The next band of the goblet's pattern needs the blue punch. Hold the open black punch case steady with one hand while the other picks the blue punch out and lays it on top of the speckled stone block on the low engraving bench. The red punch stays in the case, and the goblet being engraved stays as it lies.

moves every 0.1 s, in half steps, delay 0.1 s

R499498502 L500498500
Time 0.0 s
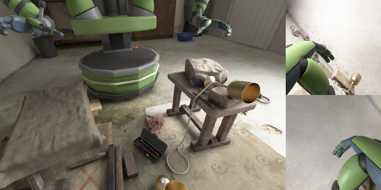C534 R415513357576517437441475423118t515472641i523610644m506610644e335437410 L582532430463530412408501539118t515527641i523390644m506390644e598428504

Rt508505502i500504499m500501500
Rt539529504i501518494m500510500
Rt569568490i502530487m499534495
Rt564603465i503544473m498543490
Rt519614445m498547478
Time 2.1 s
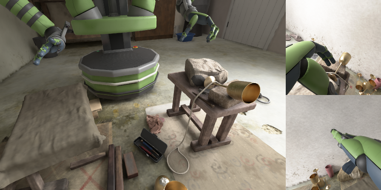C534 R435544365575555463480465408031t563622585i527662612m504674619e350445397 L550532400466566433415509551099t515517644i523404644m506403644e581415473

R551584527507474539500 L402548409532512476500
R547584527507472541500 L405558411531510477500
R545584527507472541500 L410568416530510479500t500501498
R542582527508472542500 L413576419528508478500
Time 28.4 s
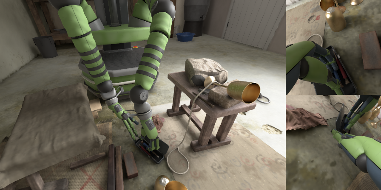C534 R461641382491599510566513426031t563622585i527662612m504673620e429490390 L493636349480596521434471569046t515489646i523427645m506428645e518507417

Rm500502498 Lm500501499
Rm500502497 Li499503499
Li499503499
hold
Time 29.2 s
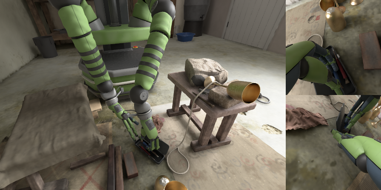C534 R461641382490599510566514426031t563622585i527662612m504674619e429490390 L493636349480596521434471569044t515489646i523430644m506430643e518507417

R501482498
R504484495m500502497 Li499501500m501499500
R509490491m500502497
R512494488
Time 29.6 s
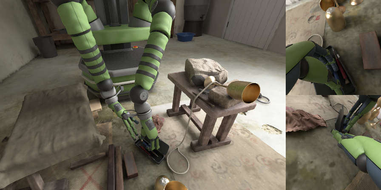C534 R461639381490599510566514426031t563622585i527662612m504673620e429488390 L493636349480596521434471569044t515489646i523430644m506430643e518507417

R510502489m500502497
R505508494 Lm501499501
R501512498
R500512500m500501498 Li499501500
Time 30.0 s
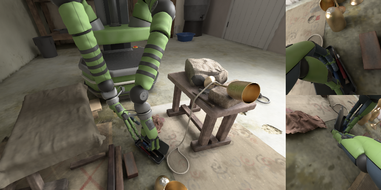C534 R462640380490599510566514426030t563622585i527662612m504672622e430488390 L493636349480596521434471569044t515489646i523430644m506429644e518507417

R499510502m500503496
hold
Rm500503495
Rm500502495
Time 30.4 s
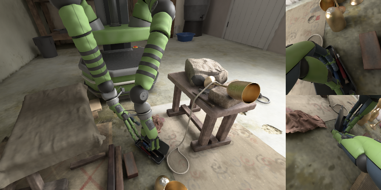C534 R463641380491599509566512426030t563622585i527662612m504673621e429489390 L493636349480596521434471569045t515489646i523429644m506429644e518507417

Lm501500500
Rm500501496
Rm500499498 L500496500
Rm500503495 L500486500
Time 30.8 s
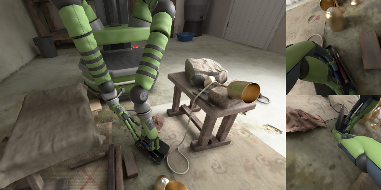C534 R462641380491599510566513426032t563622585i527662612m504675615e429490390 L493636349480596521434471569045t515489646i523429644m506429644e518507417

Rm500504494 L501474503m501500499
Rm500499504 L501454503i499502499
Rm500501502 L501438503
Rm500499504 L500418500
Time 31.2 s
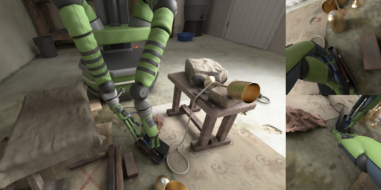C534 R462641380490599510566514426033t563622585i527662612m504677613e430490390 L493631349480596521434471569044t515489646i523430644m506430643e519503417

Rm500499502 L500402500
Rm500496505e500504500 L499390502e520402496
L499384502i499501500m501499501
R499496502m500496505 L499380502
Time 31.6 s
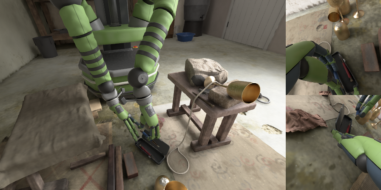C534 R462641380491599510566514426032t563622585i527662612m504677616e430490390 L493615349480596520434471569044t515489646i523430644m506430643e523489415

R499494502m500495505 L499380502
R499484502m500495505 L499378502
R496474503m500496504 L501378503
R496460505m500498503 L507378504
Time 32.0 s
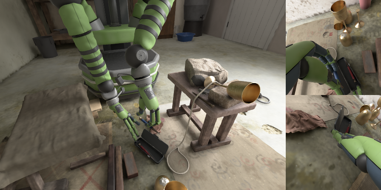C534 R462640380491599510566514426030t563622585i527662612m504672620e430489390 L493594349480596521434471569045t515489646i523430644m506429644e527471417

R493450505m500501499 L513380506m501500501
R492444512m500502498 L524384510
R486444520m500502497 L534386512
R477442533 L548390515502498501500m501500500
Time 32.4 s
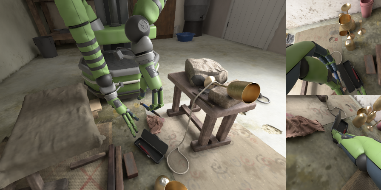C534 R461632382490599510566514426030t563622585i527662612m504673620e429481390 L496574350480596521434471569044t515489646i523430644m506429644e532456421

R469438545m500501499 L558396517
R463436553 L569404523500496500500
R461436557 L575412524500496500500m501500499
R462440555 L583420525500496500500
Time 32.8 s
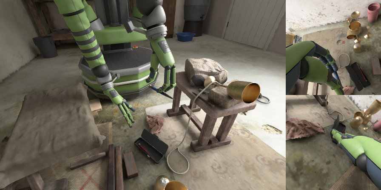C534 R456621389491599510566514426031t563622585i527662612m504674619e427471390 L506557353479596520433471568044t515489646i523430644m506429644e540443429

R467448549 L591426524
R474458539 L597434525500496500500i499501499
R481470529 L602440523500496500500
R489480517 L604448524500496500500
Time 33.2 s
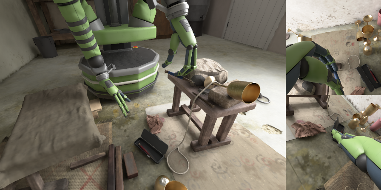C534 R450613397491599510566514426031t563622585i527662612m504674619e425463391 L522545357479596520431471567044t515489646i523430643m506430643e549434438

L607456522500496500500
L608466520500496500500
L609474518500496500500i499500500
L611482514501496498500m501500501
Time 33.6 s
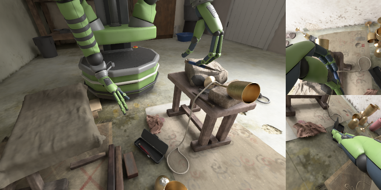C534 R450611398490599510566514426031t563622585i527662612m504674619e424461391 L540538361478596519430471565044t515489646i523430643m506430643e558429447

L611488514501496498500
L612494513500496500500
L612500513500496500500i499501500
L611504510500496500500
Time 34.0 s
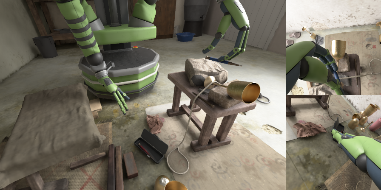C534 R450611398490599510566514426031t563622585i527662612m504674619e424461391 L559536363478596519428471563045t515489646i523429643m506429644e565429453

L603510508500496500500e530520512
L589518506
L572528502i499501500
L554540500m501501499
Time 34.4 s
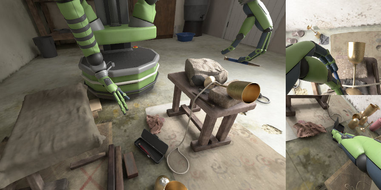C534 R450611398490599510566514426031t563622585i527662612m504674619e424461391 L575538364477596519427470562044t515489646i523430644m506429644e571432456

L539546497501498498500
L525552494
L517552493i499500500m501500500
L512548495498500499500
